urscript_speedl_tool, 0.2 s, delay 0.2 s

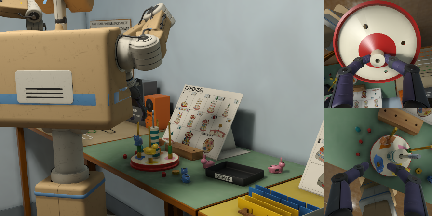R -115 381 1833, 20 94 29, 82 0 -58, 37, tips 0 -27 146, 0 27 146. L -530 230 1937, 0 100 0, -42 0 91, 22, tips 0 19 146, 0 -20 146. Base. Camera 1356, -1 18 98, 100 3 0

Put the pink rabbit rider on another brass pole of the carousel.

speedl(in_tool([0.079, 0.115, -0.119, -0.13, -0.01, 0.41]), a=5) # right
rq_move(179) # right
set_thumb([0.000, 0.000, 0.000]) # right
set_index([0.000, 0.000, 0.000]) # right
speedl(in_tool([0.002, 0.000, 0.000, 0.00, 0.00, 0.00]), a=5) # left
rq_move(241) # left
set_thumb([0.000, 0.000, 0.000]) # left
set_index([0.000, 0.000, 0.000]) # left
set_base([0.000, 0.000, 0.00])
